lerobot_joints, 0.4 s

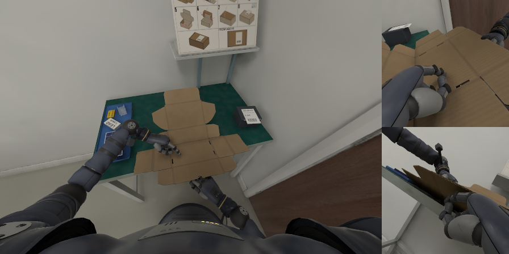R joints -37 13 -18 109 118 -30 -119, 286 -13 724, 46 60 -65, 50 44 75, 0, tips 33 78 94, 28 109 121, 5 40 64, -10 38 59, -22 37 55. L joints 22 32 -30 90 91 -83 -46, 409 119 769, -41 -26 -87, -23 96 -18, 0, tips 32 -78 94, 29 -110 121, 6 -40 64, -10 -38 58, -22 -37 55. Torso joints 663. Base. Head 0 52. Camera 125 0 1368, 62 0 -79, 0 -100 0
{"right_j1.pos": -37.0, "right_j2.pos": 13.2, "right_j3.pos": -17.8, "right_j4.pos": 109.2, "right_j5.pos": 118.0, "right_j6.pos": -29.7, "right_j7.pos": -118.6, "right_grip.pos": 0, "right_thumb_x.pos": 33.2, "right_thumb_y.pos": 77.8, "right_thumb_z.pos": 94.3, "right_index_x.pos": 28.3, "right_index_y.pos": 109.4, "right_index_z.pos": 121.1, "right_middle_x.pos": 5.2, "right_middle_y.pos": 40.1, "right_middle_z.pos": 63.9, "right_ring_x.pos": -10.2, "right_ring_y.pos": 37.5, "right_ring_z.pos": 58.6, "right_little_x.pos": -22.3, "right_little_y.pos": 37.4, "right_little_z.pos": 54.9, "left_j1.pos": 21.9, "left_j2.pos": 32.3, "left_j3.pos": -30.1, "left_j4.pos": 90.1, "left_j5.pos": 91.0, "left_j6.pos": -83.4, "left_j7.pos": -45.6, "left_grip.pos": 0, "left_thumb_x.pos": 32.4, "left_thumb_y.pos": -78.1, "left_thumb_z.pos": 94.2, "left_index_x.pos": 28.7, "left_index_y.pos": -110.1, "left_index_z.pos": 121.4, "left_middle_x.pos": 5.6, "left_middle_y.pos": -40.0, "left_middle_z.pos": 64.3, "left_ring_x.pos": -9.9, "left_ring_y.pos": -38.0, "left_ring_z.pos": 58.3, "left_little_x.pos": -22.3, "left_little_y.pos": -37.3, "left_little_z.pos": 54.7, "t1.pos": 663.2, "forward.pos": 0.0, "left.pos": 0.0, "turn_left.pos": 0.0, "pan.pos": 0.0, "tilt.pos": 52.0}

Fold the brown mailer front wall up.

{"right_j1.pos": -40.8, "right_j2.pos": 10.8, "right_j3.pos": -17.8, "right_j4.pos": 105.7, "right_j5.pos": 116.3, "right_j6.pos": -24.5, "right_j7.pos": -116.6, "right_grip.pos": 0, "right_thumb_x.pos": 33.3, "right_thumb_y.pos": 78.6, "right_thumb_z.pos": 95.0, "right_index_x.pos": 28.3, "right_index_y.pos": 109.4, "right_index_z.pos": 121.0, "right_middle_x.pos": 5.2, "right_middle_y.pos": 40.1, "right_middle_z.pos": 63.8, "right_ring_x.pos": -10.3, "right_ring_y.pos": 36.8, "right_ring_z.pos": 59.2, "right_little_x.pos": -22.0, "right_little_y.pos": 37.5, "right_little_z.pos": 55.0, "left_j1.pos": 19.3, "left_j2.pos": 33.0, "left_j3.pos": -31.1, "left_j4.pos": 93.0, "left_j5.pos": 86.2, "left_j6.pos": -79.4, "left_j7.pos": -47.4, "left_grip.pos": 0, "left_thumb_x.pos": 32.4, "left_thumb_y.pos": -78.1, "left_thumb_z.pos": 94.2, "left_index_x.pos": 28.6, "left_index_y.pos": -109.3, "left_index_z.pos": 121.2, "left_middle_x.pos": 5.6, "left_middle_y.pos": -40.0, "left_middle_z.pos": 64.2, "left_ring_x.pos": -10.0, "left_ring_y.pos": -38.0, "left_ring_z.pos": 58.3, "left_little_x.pos": -22.0, "left_little_y.pos": -37.0, "left_little_z.pos": 54.9, "t1.pos": 663.3, "forward.pos": 0.0, "left.pos": 0.0, "turn_left.pos": 0.0, "pan.pos": 0.1, "tilt.pos": 51.9}
